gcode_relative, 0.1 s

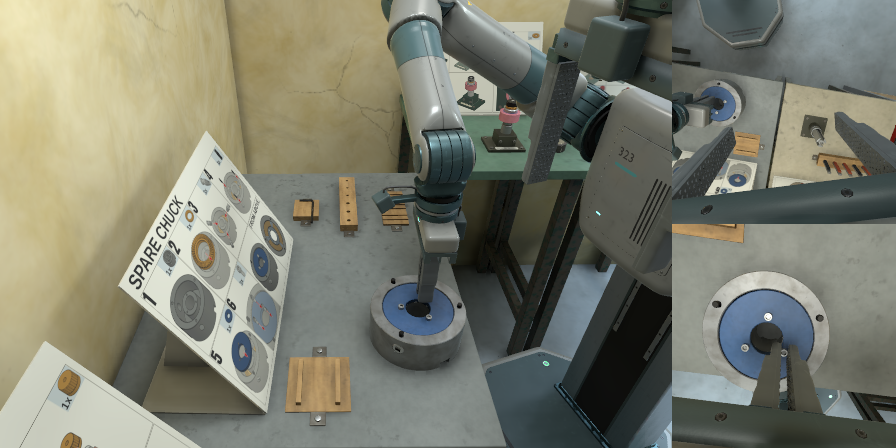R 520 -25 79, -1 1 -100, -32 -95 0, 8. L 528 221 414, 0 0 -100, 0 100 0, 128. Base. Camera 846 473 648, -25 -76 -59, -95 32 0

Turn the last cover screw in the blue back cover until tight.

T1 G91 G1 X-0.5 Y0.3 Z0.4 A-0.2 B-0.1 C9.3 S18.3
T2 G91 G1 X-0.3 Y0.3 Z0.1
